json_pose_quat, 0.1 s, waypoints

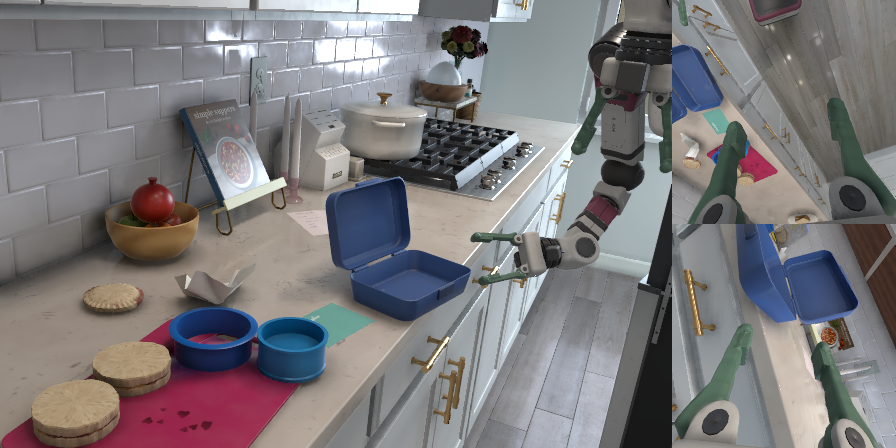R 283 -329 38, 74 -66 -10, -36 -52 78, 75. L 537 -41 348, 0 0 -100, 0 100 0, 100. Camera 1454 199 518, -75 -58 -33, -63 77 8
{"right": {"position": [0.283, -0.329, 0.038], "rotation": [0.487, 0.738, 0.062, 0.464], "gripper": 0.075}, "left": {"position": [0.537, -0.041, 0.348], "rotation": [0.000, 0.000, 1.000, 0.000], "gripper": 0.100}}

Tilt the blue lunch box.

{"right": {"position": [0.316, -0.306, 0.028], "rotation": [0.605, 0.690, 0.198, 0.344], "gripper": 0.074}, "left": {"position": [0.537, -0.042, 0.348]}}
